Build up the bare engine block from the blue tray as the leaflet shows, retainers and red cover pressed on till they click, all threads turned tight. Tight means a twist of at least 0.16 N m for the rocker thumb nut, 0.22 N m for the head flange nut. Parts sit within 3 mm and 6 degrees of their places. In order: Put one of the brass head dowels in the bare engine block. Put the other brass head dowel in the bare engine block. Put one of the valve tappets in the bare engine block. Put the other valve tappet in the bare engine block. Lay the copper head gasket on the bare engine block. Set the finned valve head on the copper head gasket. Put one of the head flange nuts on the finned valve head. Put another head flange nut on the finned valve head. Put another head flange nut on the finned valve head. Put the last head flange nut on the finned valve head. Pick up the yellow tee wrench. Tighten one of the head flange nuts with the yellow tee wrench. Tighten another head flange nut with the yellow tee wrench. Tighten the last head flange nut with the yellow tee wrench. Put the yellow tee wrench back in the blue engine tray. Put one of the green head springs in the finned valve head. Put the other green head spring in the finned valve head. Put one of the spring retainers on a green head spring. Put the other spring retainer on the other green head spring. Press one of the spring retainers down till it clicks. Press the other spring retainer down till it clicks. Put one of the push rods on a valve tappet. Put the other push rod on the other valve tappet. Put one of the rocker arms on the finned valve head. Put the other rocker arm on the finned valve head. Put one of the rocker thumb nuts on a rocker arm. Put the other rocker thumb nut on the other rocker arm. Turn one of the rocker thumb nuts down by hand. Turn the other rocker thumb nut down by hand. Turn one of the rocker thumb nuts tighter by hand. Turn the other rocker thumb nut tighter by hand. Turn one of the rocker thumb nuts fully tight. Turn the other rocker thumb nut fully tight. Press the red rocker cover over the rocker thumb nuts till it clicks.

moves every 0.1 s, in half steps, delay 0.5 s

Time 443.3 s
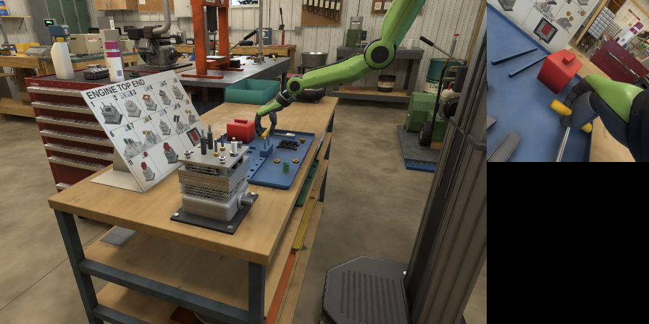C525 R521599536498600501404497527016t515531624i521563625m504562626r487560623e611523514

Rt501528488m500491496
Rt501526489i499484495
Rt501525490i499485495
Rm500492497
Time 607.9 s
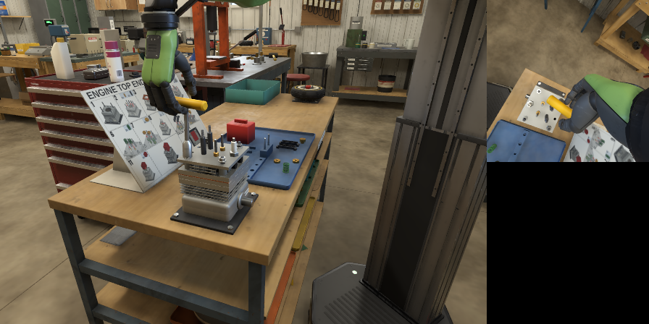C525 R472535403529580552462560430033t515523624i521571625m504571625r488571622e524475436

Rt500508500i500493500m500492500r500494500
Rt500511500i500490500m500490500
Rt500504500i500491500m500495500r500494500
Rt500503500i500496500m500496500r500494500
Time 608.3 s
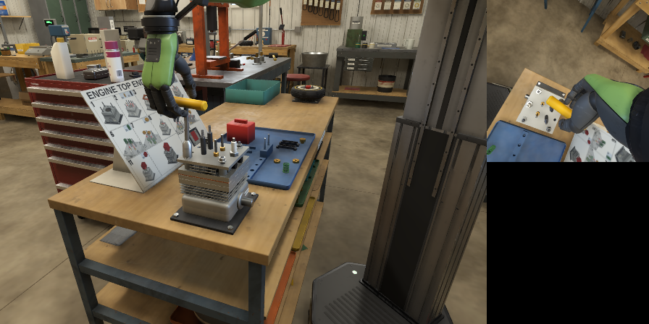C525 R472536403529580552462560430033t515523624i521571625m504571625r488571622e524475436

Rt501504499i501500500m500498499r500493500
Rt502514496i500495498m500496498
Rt502521493i500491497m500494498
Rt501521493i499490497m500494498r500495498
Rt501520493i499489497m500493498
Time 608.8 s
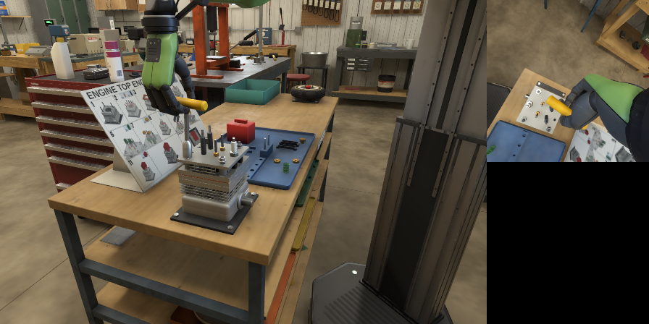C525 R472536403529580552462560430018t515529624i521562625m504563626r488564622e524475436

Rt501521492i499488496r501494498
R499500498t502523491i500487495m501492497
R497500497t501522492i500488496m501493497r501495498
R496500493t501521492
R498500492500498500500i499489496
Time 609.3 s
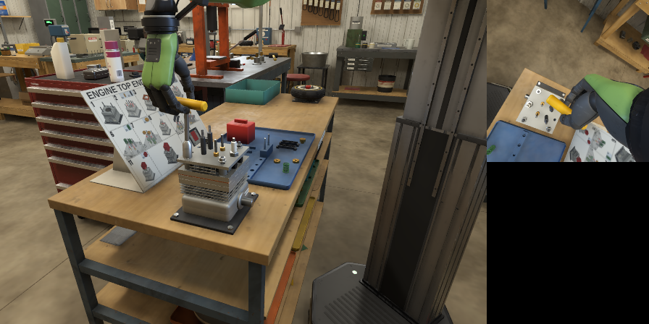C525 R472536403529580552462560430014t515532624i521562625m504561625r487560622e524475436

R498498492t500519493i499490496m500494497
Rt499515495i499492497m500495498r500497499
Rt499511497i500493498m501496499
Rt499514495i500491497m501495498
R500500500t499513496i500492497
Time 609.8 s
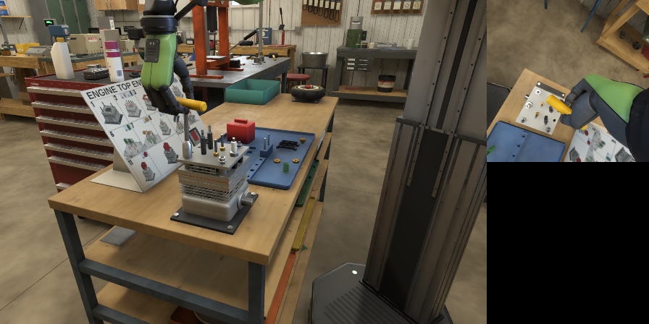C525 R471536402529580552462560430014t516532624i521561625m504561625r488559622e523472435

Rm500495498
Rt499514496i500491498
Rt499515495i500491497r501496498
hold
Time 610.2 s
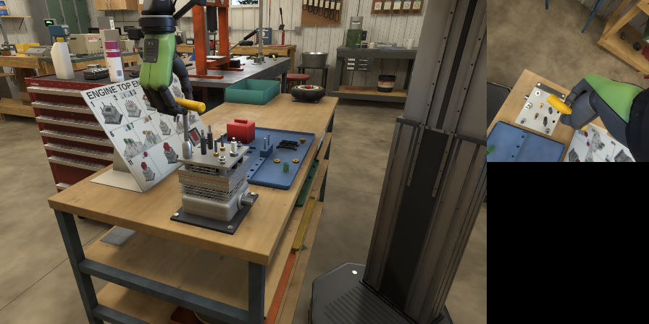C525 R471536402529580553463560429014t516532624i521562625m504561626r487559622e522468434

R503500501497492503500
R504500501496486506500r500497499
R502500499498486501500
R499498496503488497500t498515495
R499496496501498497500i499491497
R499496498500506500500
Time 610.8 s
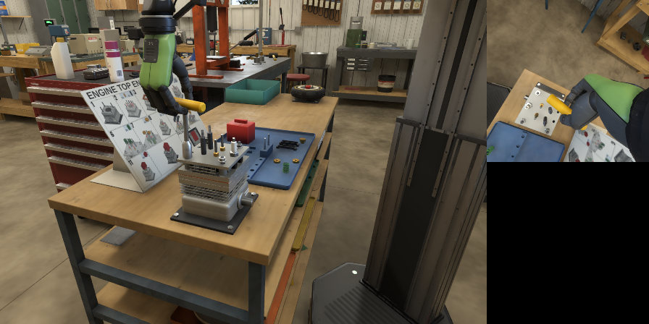C525 R471536402528580553463560429014t516532624i521562625m504561625r488559622e523472435

R500496500500510500500
R497494499500508500500
R499492498500506500500
R499492498
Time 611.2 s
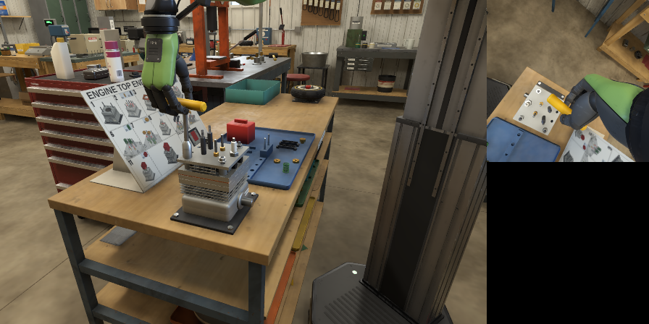C525 R471536402523581555469559426014t516532624i521562625m504561625r487559622e524472435

R499492498
R499490498t499517495i500490497m501494498
Rt499519493i500489496m501493497r501496499
Rt499521492i500487496
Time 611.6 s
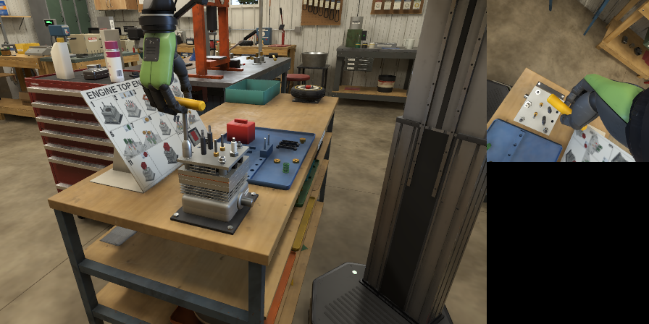C525 R471535402526580554465560428014t515532624i520562625m504561625r487559622e523470434

Rt499522492
Rt499521492r500495498
Rt499520493i499488496
Rt499519494i499489496
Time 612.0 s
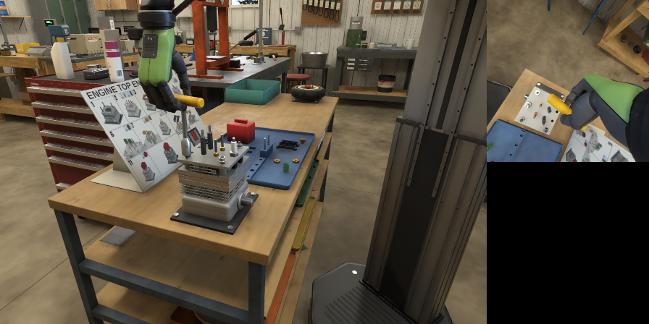C525 R470534402527580553464560428014t515532624i521562625m504561626r487559622e523470434

Rt498517494
Ri500490496m500494497
R500496500t498515495i500491497r501496499
R500490500
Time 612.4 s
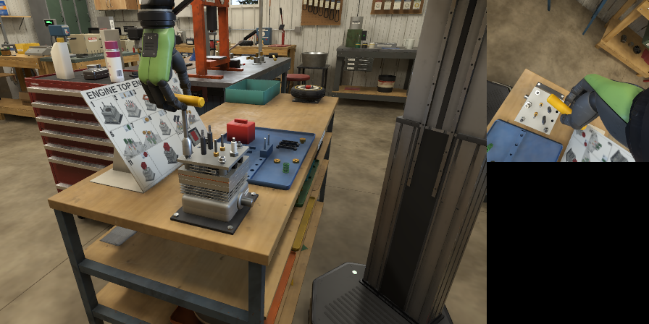C525 R470534402527580553464560428014t515533624i521562625m504561626r488560622e523470434

R502484499500496500500t498517494i499490497
R504480499500478500500t498518494r500496498
R506480498500456500500
R506480500499428498500
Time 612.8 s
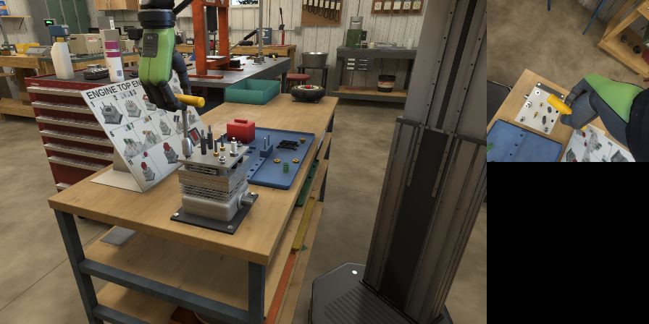C525 R470534402527580553464560428014t515532624i521562625m504561625r487559622e523470434

R507478502497408499500
R509478503498398501500
R510480505498398501500
R507478508498398501500t498517494
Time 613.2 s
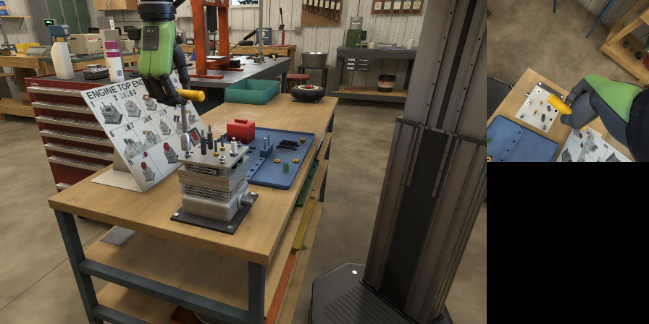C525 R470530402518581557477559423014t515532624i521562625m504561625r487559622e524473434

R505478509498398501500
R500480506501400496500
R492480502504404492500
R486478496505420488500
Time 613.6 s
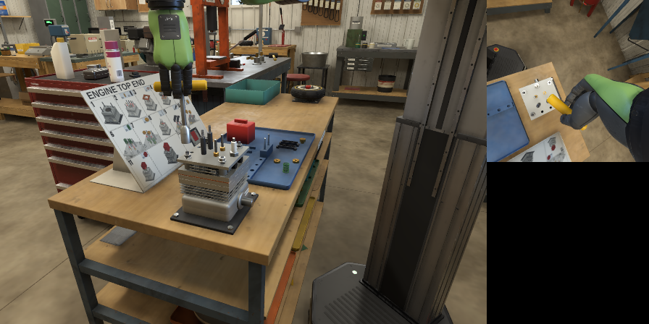C525 R471526402482581555526558423014t515532624i521562625m504561625r487559622e527478434

R486480494506442486500
R490486495505470490500
hold
R500498500500498500500
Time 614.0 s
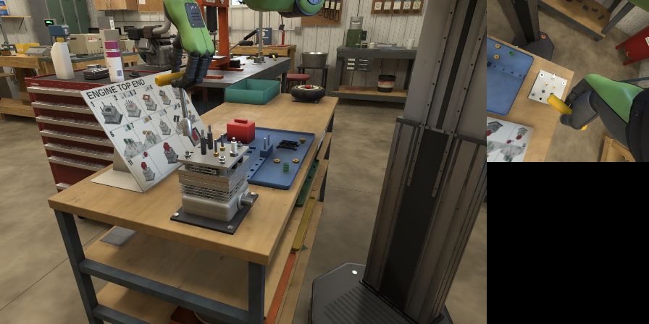C525 R470522402451582528572557461014t515532624i521562625m504561625r487559622e531485435

hold
hold
B500500499
B500500489
